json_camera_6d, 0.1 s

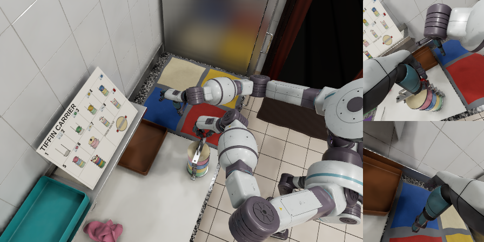R -59 -84 1636, -11 44 89, -76 -62 21, 119, tips 21 -14 152, 30 130 154, 6 130 155. L 114 59 1410, -2 50 87, 94 31 -16, 7, tips 22 -43 153, 29 -71 155, 6 -71 154. Base. Camera 1519, 0 -51 -86
{"right": {"position": [-0.059, -0.084, 1.636], "rotation": [-0.643, 0.656, -0.395, -0.759, -0.616, 0.211], "gripper": 0.119, "thumb": [0.021, -0.014, 0.152], "index": [0.030, 0.130, 0.154], "middle": [0.006, 0.130, 0.155]}, "left": {"position": [0.114, 0.059, 1.410], "rotation": [0.351, -0.810, 0.470, 0.936, 0.312, -0.162], "gripper": 0.007, "thumb": [0.022, -0.043, 0.153], "index": [0.029, -0.071, 0.155], "middle": [0.006, -0.071, 0.154]}, "base": [0.000, 0.000, 0.000]}

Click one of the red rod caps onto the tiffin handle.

{"right": {"position": [-0.059, -0.084, 1.636], "rotation": [-0.643, 0.656, -0.395, -0.759, -0.616, 0.211], "gripper": 0.119, "thumb": [0.021, -0.014, 0.152], "index": [0.030, 0.130, 0.154], "middle": [0.006, 0.130, 0.155]}, "left": {"position": [0.114, 0.060, 1.412], "rotation": [0.351, -0.810, 0.469, 0.936, 0.312, -0.163], "gripper": 0.000, "thumb": [0.022, -0.055, 0.150], "index": [0.029, -0.064, 0.152], "middle": [0.006, -0.065, 0.152]}, "base": [0.000, 0.000, 0.000]}
